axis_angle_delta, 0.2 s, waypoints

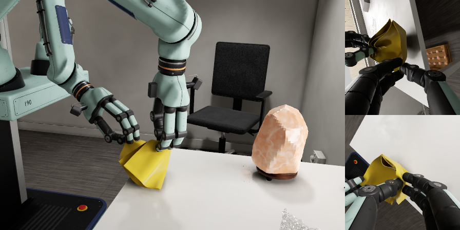R 679 -345 856, -11 14 -98, 64 -75 -18, 0, tips 0 -9 178, 15 9 179, -15 8 179. L 559 -266 820, 79 -24 -57, -54 17 -82, 0, tips 0 7 178, 15 -8 179, -15 -8 179. Camera 836 -1018 1138, -19 93 -30, 98 21 2

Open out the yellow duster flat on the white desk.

right position: 1.8 -1.8 2.7; rotation: -0.72 -0.69 0.08 6.1; thumb: 0.0 1.3 -0.6; index: 0.0 -1.0 -0.4; middle: 0.0 -1.0 -0.5
left position: 0.4 -0.6 3.3; rotation: 0.00 0.00 -1.00 2.5; thumb: 0.0 -1.3 -0.6; index: 0.0 1.1 -0.5; middle: 0.0 1.0 -0.4
